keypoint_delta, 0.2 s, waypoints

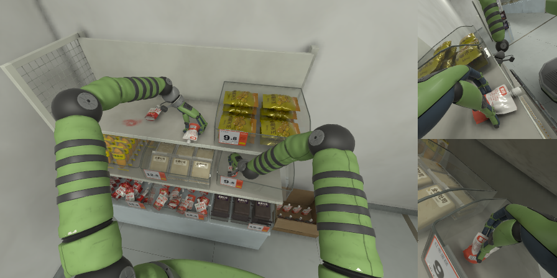R 138 869 626, -3 97 25, -23 -25 94, 41, tips 15 10 146, 24 66 144, 7 67 144. L -82 622 668, 2 100 0, -99 2 16, 59, tips 15 -3 146, 23 -77 144, 6 -77 144. Camera 1648, 0 71 70, 100 0 0

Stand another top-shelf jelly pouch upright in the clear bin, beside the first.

R501500499503505486494495518t500494499i500511500m499511499 L500499500521500497480501503t500488501i500510499m500509499
